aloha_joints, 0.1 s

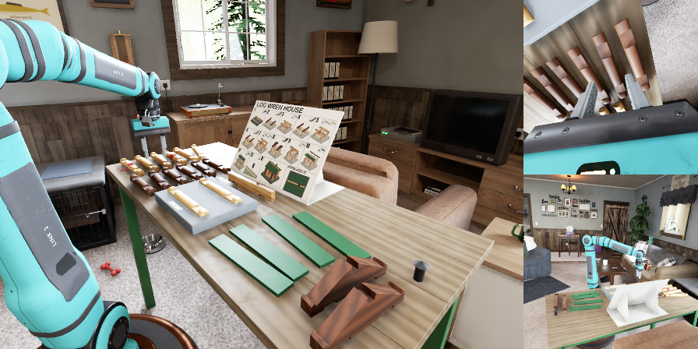R joints -46 -13 116 1 74 -33, 383 340 123, 2 5 -100, -98 20 -1, 47. Camera 77 -614 405, 59 72 -37, 77 -64 -2
[-0.801, -0.223, 2.027, 0.024, 1.288, -0.570, 0.43]

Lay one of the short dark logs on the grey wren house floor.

[-0.838, -0.163, 2.056, 0.004, 1.239, -0.659, 0.43]
